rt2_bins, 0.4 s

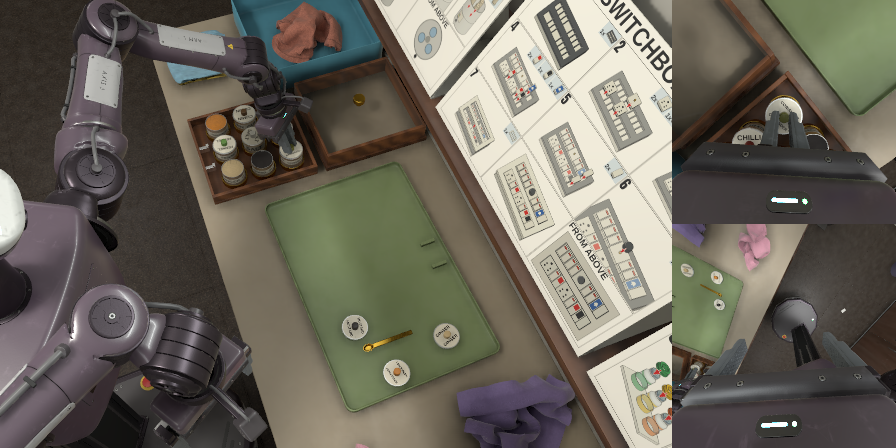R 335 -80 491, 0 0 -100, -48 -88 0, 110. L 298 629 74, 25 -8 -96, -29 -96 0, 13. Base. Camera 503 -262 1327, -5 48 -87, 99 12 1

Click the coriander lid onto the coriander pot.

0 128 128 128 128 128 128 0 128 127 125 128 128 128 185 128 128 128
